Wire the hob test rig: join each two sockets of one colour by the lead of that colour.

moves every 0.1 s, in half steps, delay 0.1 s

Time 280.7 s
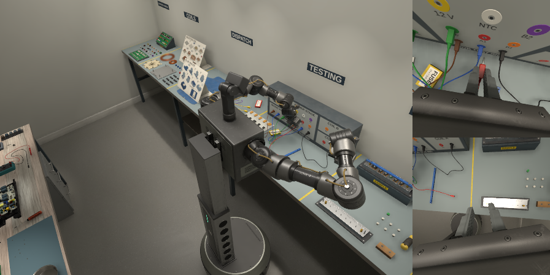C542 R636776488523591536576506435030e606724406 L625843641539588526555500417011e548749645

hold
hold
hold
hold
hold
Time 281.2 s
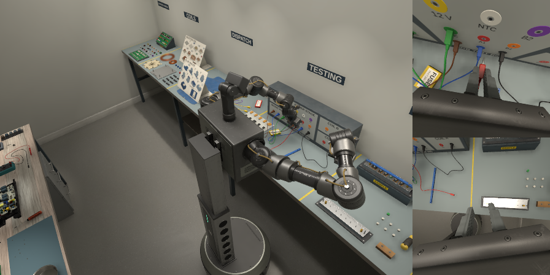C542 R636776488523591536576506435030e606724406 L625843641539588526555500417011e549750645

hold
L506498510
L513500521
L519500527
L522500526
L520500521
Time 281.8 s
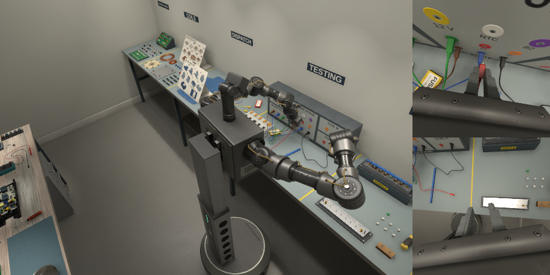C542 R636776488523591536576506435030e606724406 L628843645539588526555500417011e549751644

L517500514
L514500508
L510498506
L509500508
L511500509
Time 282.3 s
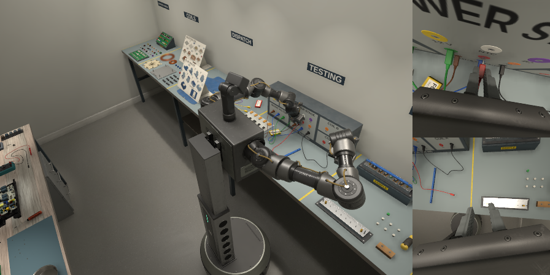C542 R636776488523591536576506435030e606724406 L631843648539588526555500417011e551752642

hold
L507496504
hold
hold
L510496506
L518496513503498495500
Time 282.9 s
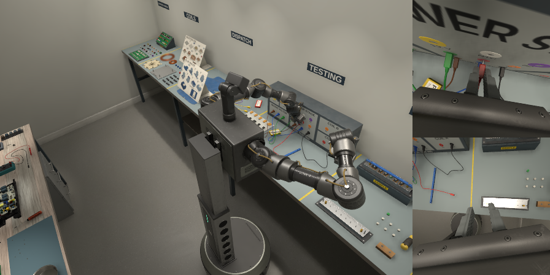C542 R636776488523591536576506435030e606724406 L633843649538589526555500417011e552753640

L523496516
L528496520505500491500
L528496520
L524498518504500493500
L516498512503500495500e505492499
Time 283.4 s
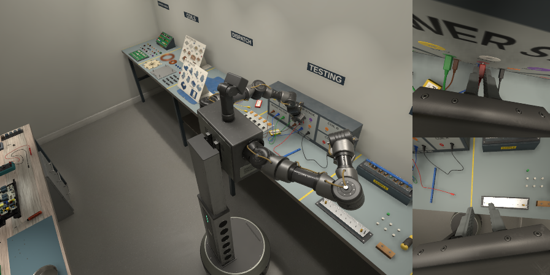C542 R635776488523590536576506435030e606724406 L634843649538589525555500417011e553754638

L502498504501498498500
L498498499
L495498497501500498500
hold
R497498498 L497498498
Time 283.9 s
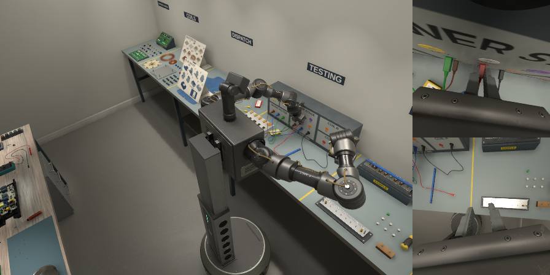C542 R637776488523591536575506435030e606724406 L634843650539589526555500417011e553752639

L503498502501500498500
L510498506502500497500
L516498509
L516498512503500495500
L516498512
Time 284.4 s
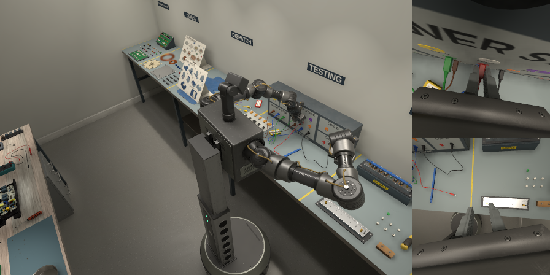C542 R636776488523590536576506435030e606724406 L634843650539589526555500417011e553753638

hold
hold
hold
L509498508503498495519
L502496501
L493484496
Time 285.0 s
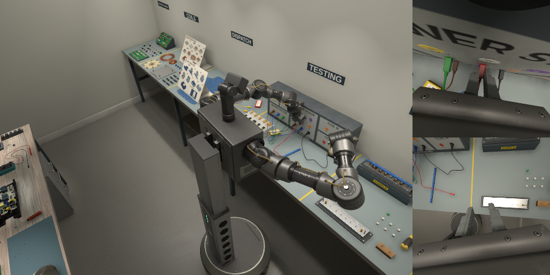C542 R635776488523590536576506435030e606724406 L634843650539589526555500417011e553753638

L478474485502502497500
L465450480501508498500
L458436473500518500500
L454432471499528502500e461436552
L453436469499534502500e456434549
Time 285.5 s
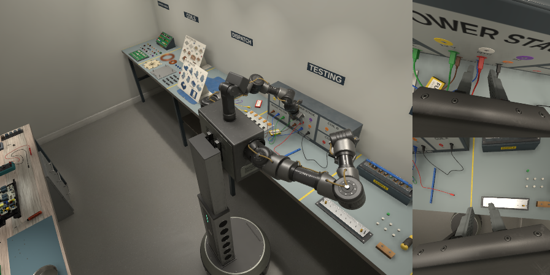C542 R636776488523591536576506435030e606724406 L629834646542587525551500414030e548745647

L453438466499538502500
L452444463500540500500
L451456456500540500500
L451468449500540500500
L451482440500540500500
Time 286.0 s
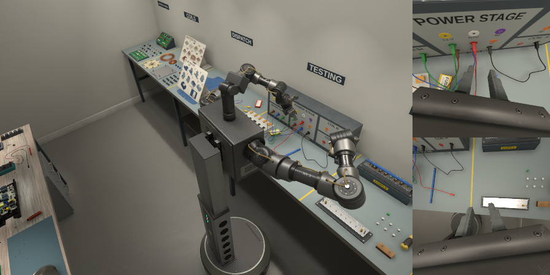C542 R636776488523591536576506435030e606724406 L618820638547587511522500402030e536732658

L450492434500540500500e470486520
L449498432498540499500e474492517
L448500431498538499500e478496515
L448502431498536499500e480502514
L450504439498534499500e484504512
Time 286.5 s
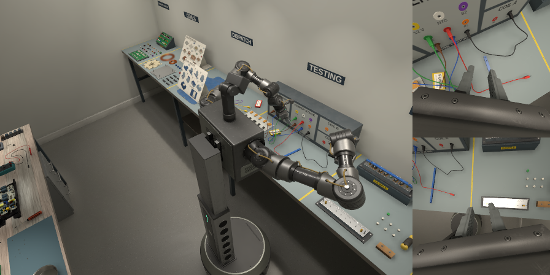C542 R636776488523591536576506435030e606724406 L605818621549587494488500401030e529730663

L461504452498526499500
L472504465498518499500
L486502480498510499500
hold
hold
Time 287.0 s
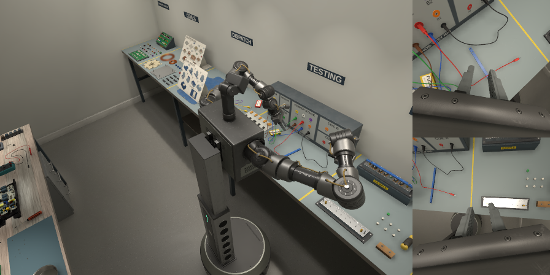C542 R636776488523591536576506435030e606724406 L596818610548586484469500405030e526731665

hold
B500500496
B500500483
B500500465
R500500496 L502498497 B500500448
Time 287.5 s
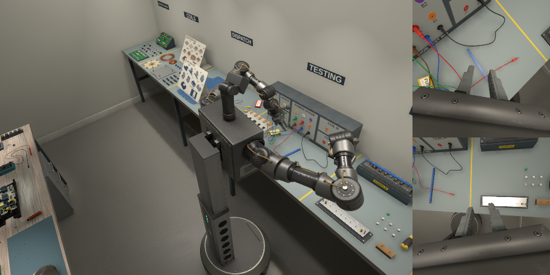C542 R635776484524591535574506433030e604724404 L599818608547586482465499406030e529731664

R501502491 L502498492 B500500438
B500500434
R498500496 B500500435
B500500444
B500500457
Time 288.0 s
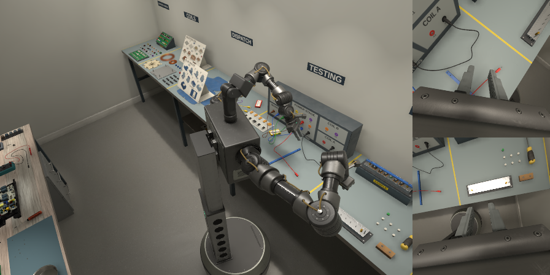C542 R624776452531590529557507418030e576724383 L616818580542586472445499416030e559731653

B500500476
R501498505 L500500504
R503500506 L499500506
hold
hold
